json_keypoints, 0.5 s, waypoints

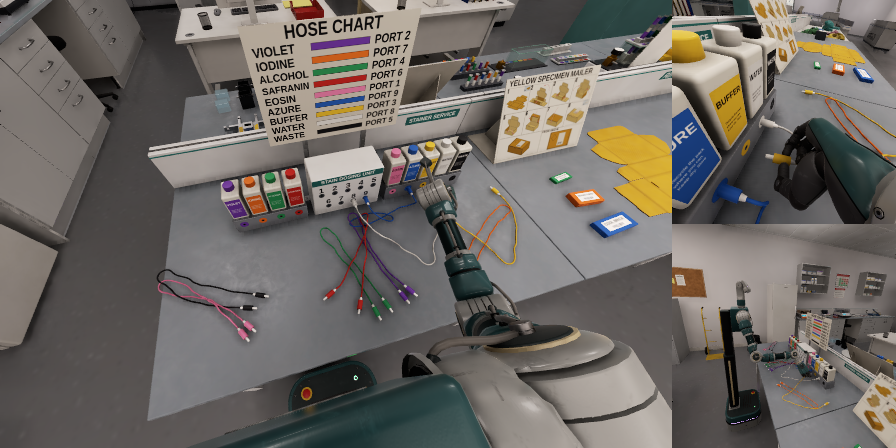R 566 -486 854, 48 0 -88, -1 -100 0, 2, tips 16 34 106, 19 57 107, 7 45 62, -10 43 56, -22 41 51. Base. Head -15 56. Camera 122 -22 1512, 54 -14 -83, -26 -97 0
{"arm": {"points": [508.3, -486.4, 959.7, 566.0, -475.5, 854.5, 565.9, -497.3, 854.4], "thumb": [16.0, 34.3, 106.0], "index": [18.9, 56.9, 107.1], "middle": [6.5, 45.2, 62.3], "ring": [-9.9, 43.0, 55.8], "little": [-21.7, 41.5, 50.9]}, "base": [0.0, 0.0, 0.000], "head": [-0.262, 0.978]}

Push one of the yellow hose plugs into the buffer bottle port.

{"arm": {"points": [513.7, -486.0, 954.2, 571.2, -476.0, 848.9, 571.0, -496.0, 848.8], "thumb": [17.1, 40.1, 103.2], "index": [19.9, 50.0, 103.2], "middle": [6.6, 44.4, 63.0], "ring": [-10.0, 43.2, 55.6], "little": [-21.0, 40.6, 51.7]}}
